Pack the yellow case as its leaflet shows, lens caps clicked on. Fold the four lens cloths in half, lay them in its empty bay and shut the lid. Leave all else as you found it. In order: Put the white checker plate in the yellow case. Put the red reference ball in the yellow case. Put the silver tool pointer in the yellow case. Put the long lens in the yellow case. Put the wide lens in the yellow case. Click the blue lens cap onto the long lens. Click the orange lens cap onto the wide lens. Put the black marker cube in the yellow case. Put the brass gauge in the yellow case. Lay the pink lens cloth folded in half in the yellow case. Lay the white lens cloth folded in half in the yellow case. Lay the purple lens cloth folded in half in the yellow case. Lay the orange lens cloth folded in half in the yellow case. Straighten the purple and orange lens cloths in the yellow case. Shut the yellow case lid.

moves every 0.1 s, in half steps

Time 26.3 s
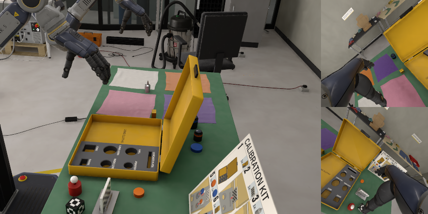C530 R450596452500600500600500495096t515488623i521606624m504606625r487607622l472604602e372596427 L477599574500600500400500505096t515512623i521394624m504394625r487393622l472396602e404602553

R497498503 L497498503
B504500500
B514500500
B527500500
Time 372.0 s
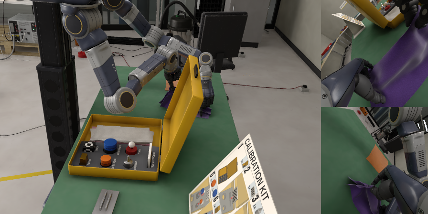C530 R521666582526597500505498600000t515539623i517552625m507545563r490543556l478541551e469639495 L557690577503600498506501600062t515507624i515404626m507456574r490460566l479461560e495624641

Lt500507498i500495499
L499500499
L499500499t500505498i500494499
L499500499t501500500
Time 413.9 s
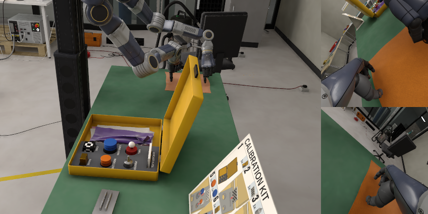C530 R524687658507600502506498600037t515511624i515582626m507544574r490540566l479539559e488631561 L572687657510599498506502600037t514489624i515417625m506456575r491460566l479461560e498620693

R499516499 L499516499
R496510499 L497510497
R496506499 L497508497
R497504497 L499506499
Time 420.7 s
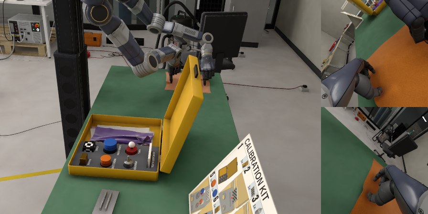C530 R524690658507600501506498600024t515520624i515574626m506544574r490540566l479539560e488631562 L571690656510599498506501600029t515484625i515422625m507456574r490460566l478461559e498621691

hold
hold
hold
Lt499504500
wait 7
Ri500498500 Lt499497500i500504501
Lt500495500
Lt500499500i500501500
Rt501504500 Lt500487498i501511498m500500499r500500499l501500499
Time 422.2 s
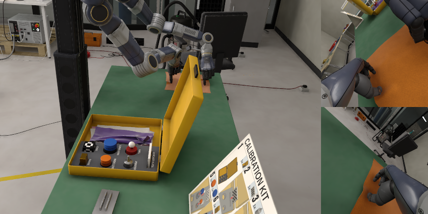C530 R524690659507600501506498600024t515520624i515572626m506544574r490540566l479539560e488631563 L571690657510599498506501600026t515482625i515425626m507456574r490460566l478461559e498621691

Rt500502500i500498500 Lt501477495i502521495m500500497r500500497l501500497
Rt501507499i501493499m500500499r500500499l500500499 Lt503468491i504528491
Rt500502500i500498500m499500500l500500499 Lt500505501i499493501m500501500r500500499l501500500
Rt500504500r500500499l500499500 Lt499516504i498483505m500500502r500500502l500500502
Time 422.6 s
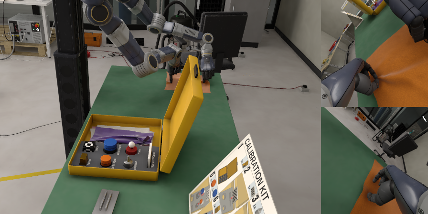C530 R524690658507600501506498600021t515520625i516568625m506544574r490540566l479539559e488631562 L571691657510599498506501600000t516462621i518444621m507456571r490460563l479461557e498621691

Rt500503500i499499500r500500501l500500501 Li497484504
Rt500508499i500493499m500500499r500500499l500500499 Lt499508502i499495501m500500502l500500502
Rt501502500i500499500m501500500r500500501l500501500 Lt499505501
Rt501505500i500502500
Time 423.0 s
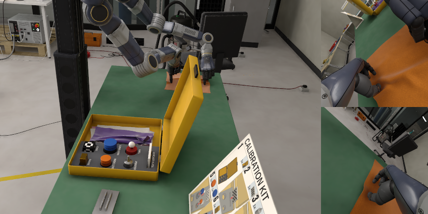C530 R524690658507600501506498600018t515522625i515565625m506544573r490540565l478539559e488631562 L571690657510599498506501600016t515474624i515430625m507457574r490460566l479461559e498621691

Rm500500501r500500501l501500501 Li500501500
Rt501505499
Lt500504501
R499502499500500500500t501506499 Li500501500
R497502500494500500500 L497500500503500500500
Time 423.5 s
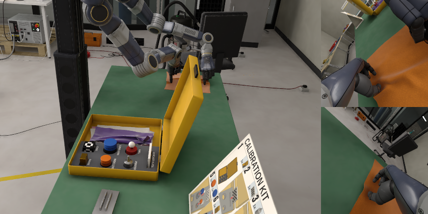C530 R524690658507600500506499600017t515524624i515569625m506544574r490540566l479539560e488631562 L571690656510599498506501600016t515475624i515431625m507457574r490460566l479461560e498621691

R497502500489502500500t500503500i500499500 L497500500506500500500t500501500
Rt500507499i500494499m500500499r500500499l500500499 Lt500494499i500506499m500500499l500500499
Rt500511497i501488497m500500497r500500497l500500497 Lt501487497i501512497m500500497r500500497l500500497
R497502497t501513496i502485496 L499500499t501484496i502516496
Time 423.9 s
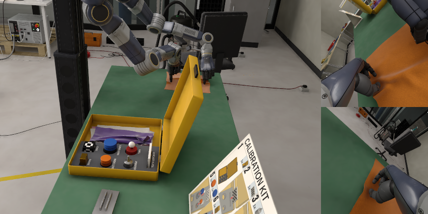C530 R524690659507600496506504600003t515534622i516560623m506544572r490540564l479539558e489630564 L571691657510599501506499600004t516467623i516439624m507457572r490460564l479461558e498621691

Rt500495501i500504501m500500501r500500501l500500501 Lt501490497i502510497m500500497r500500497l501500497
Rl500500502 Lt500498500i500501500m500500497r500500497l501499498
Rt499492503i498508503 Lt499503502i499497502m500500497l501499498
Ri498506502 Li499496502m500500497r500500497l500500498
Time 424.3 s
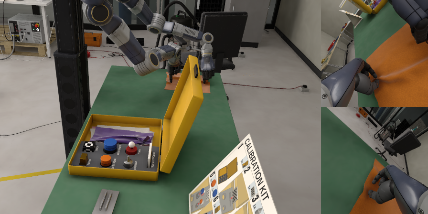C530 R524690658507600496506503600010t515528624i516562625m506544574r490540566l479539559e489630564 L571690657510599501506499600000t515463622i516442623m507457569r490460561l479460555e498621691

Rt500502500i499504501 Lt499508502i498493502m499500500r500500499l500501500
Rt501511498i501495499m500500499r500500499l500500499 Li499494502m499500506r500500505l500501505
Rt502517496i502489497m500500497r500500497l500500497 Lt500504501i500498501m500500504r500500504l500501503
Rt502519494i503484495l501500497 Lt501498500i500499500m500500504r500499505l500500504
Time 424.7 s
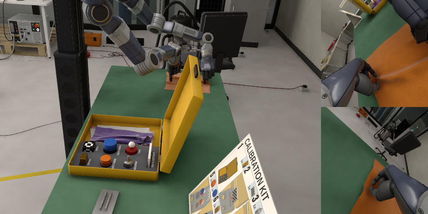C530 R524690659507600496506504600000t516537623i517558624m506544573r490540565l478539558e489630564 L572690657510599500506499600007t515469624i516439625m506457572r490460564l479461558e498621691

Rt501512496i502489496m500500497r500500497 Lt501493499i500503499m500500501r500499501l500500501
Rt499489503i498509503m500500502r500500502l500500502 Lt501489498i501508498m500500497r500499498l501499498
Ri498509503m500500504r500500502l500500502 Lt501490497i501509497
R499498499m500500502r500500502 Lt500494498i501505498m500500497r500500497
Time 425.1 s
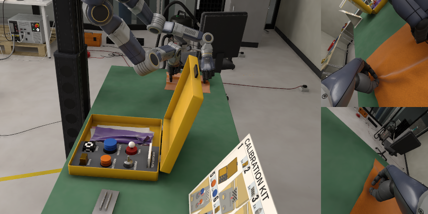C530 R524690658507600496506504600000t516535624i517556624m506543573r490540565l479539558e489630564 L572690657510599501506499600000t516460622i517445623m506457570r490459563l479460557e498621691

Ri498507502m500500501r500500501l500500502 Lt500499500i500500501m500500497r500500497l500500498
Ri498507501l500500501 Lt499502501i499498501m500500497l500500498
Lt499503501i499497501m500500497r499500497l500500498
Ri498507502 Lt500502501m500499499r499499499l500499499
Lm500499501r500499500
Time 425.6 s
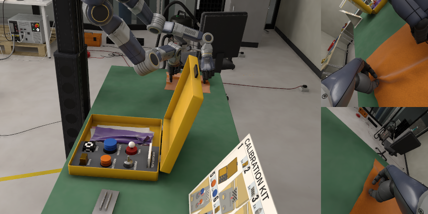C530 R524690658507600496506503600006t515531624i516560625m506544574r490540566l479539559e489630564 L571691657510599501506499600000t515462623i516443624m506456566r490459559l479460554e498621691

Ri498507502 Lt500501501i500499501m500500502r500500502l500500501
Li500499501m500500503r500500502l500501502
R499502499501500499500i498507501 Lt500499500i500502500r500500502
R499500499506498500500i498508501 L497500500497500500500t501494498i501506498m500500501r500499500l501500500
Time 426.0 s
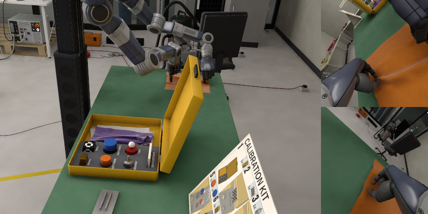C530 R524690658507600497506503600006t515531624i515561626m506544574r490540566l479539559e489630564 L571690657510599501506499600000t515462624i516442625m507456569r490459561l478460556e498621691

R497496497508498500500t499498500i498510501 L497500500496500499500t501490497i502510497m500500498r500499498l501500499
R499492499i498509500 Lt502483493i503516493m500500497l500499498
R499488499t500495500i500505500 Lt503475488i504523488m500500497r500500497l500499498
R499486499i500499499 Lt504472485i505527485m500500497r500499497l500499498
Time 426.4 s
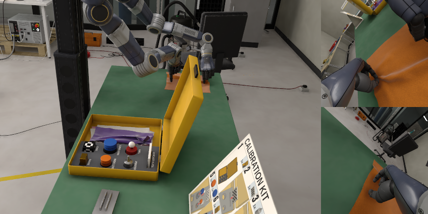C530 R524689659507600500505499600014t515529624i514571626m506544574r490540566l479539559e488631563 L572691657511599498506501600000t516458623i517446624m507456567r490458559l478459554e498621691

R497484497t500495500i501499499 Lm500500497l500499498
R497484497 L499496499t504472485r500499498l500499498
R499486499t500495500i500503500 Lt504473486i505527485m500499498
R499486499 L497496500
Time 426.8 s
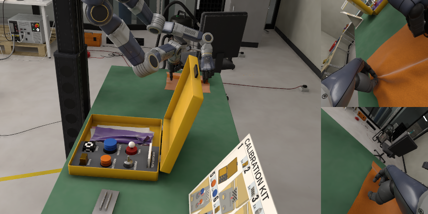C530 R524686658507600500505499600018t515524624i515570625m506544574r490540566l479539559e489631562 L572690657511599498506501600000t514456622i517446624m507456564r490457557l478458552e498621691

R499488499t500495500i500505500 L497494500
R497490497 L497492497t505474486i505528484
R497490497t500495500i500504500 L497490497
Ri500503500 L499488499
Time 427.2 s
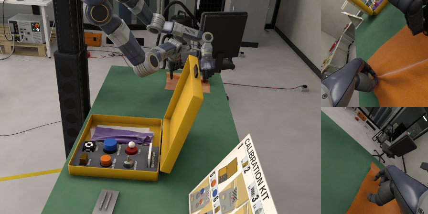C530 R524684658507600500506499600025t515519624i515575625m506544574r490540566l479539559e489630562 L572689657511599498506501600000t514455622i517446624m507455563r490457556l478458551e497621692

R499494499t500495500i500505500 L497486500
L497486500
R499496499t500496500i500504500 L497486497
Rt500496500i500503500 L497484497
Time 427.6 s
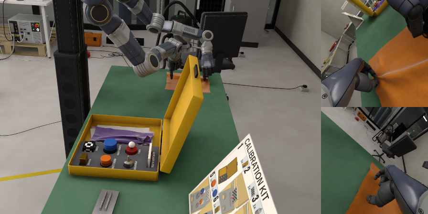C530 R524683658507600500506499600033t515514624i515580625m506544574r490540566l479539559e489630562 L571687657511599499506501600000t514455622i517446624m507455563r490457556l478458551e497621693

Rt500495500i500504500 L497484497
Ri500504500 L497486497
Rt501496500i500504500 L499490499
L499492499
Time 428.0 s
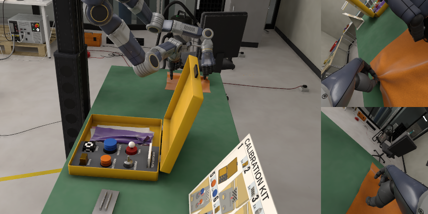C530 R524683658507600500506499600040t514509624i515585625m506544574r490540566l479539559e489630562 L571684657511599499506501600000t514455622i517446624m507455563r490457556l478458551e497621693

L497494497
hold
hold
hold
R500498500t500498500i500503500 L499496499
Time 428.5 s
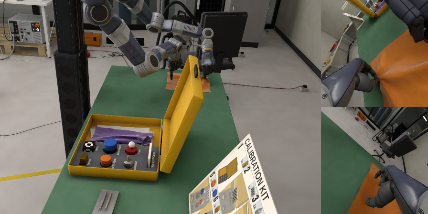C530 R524683658507600500506499600043t515507625i515587625m506544574r490540566l479539559e489630562 L571683657511599499506501600000t514455622i517446624m507455563r490457556l478458551e496621694

R501498501t500496500i500504500 L497494500
R503498503t500495500i500505500 L497490500
R503498503 L496488499
R501498501t500496500i500504500 L496486499
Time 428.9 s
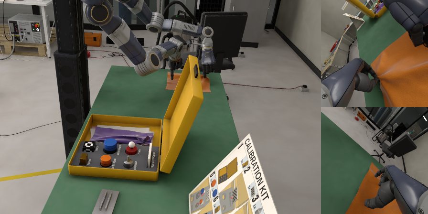C530 R525683659507600500506499600051t515502625i515592625m506544574r490540566l479539559e490629563 L571682657511599499506501600000t514455622i517446624m507455563r490457556l478458551e496620694

R501500501t500496500i500504500 L496484502
R503500503t500495500i500504500 L496484502
R503498503t500496500i500504500 L497484500
R501496501t500496500i500504500 L497484500
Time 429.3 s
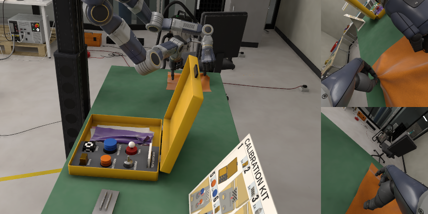C530 R526683660507600500505499600059t515497625i515597625m506544574r490540566l479539559e490629564 L571679657511599499506501600000t514455622i517446624m507455563r490457556l478458551e496620695

R501498501t500496500i500504500 L496482502
R503498503t500496500i500503500 L494484500
R503498503i500502500 L496486499
R501498501
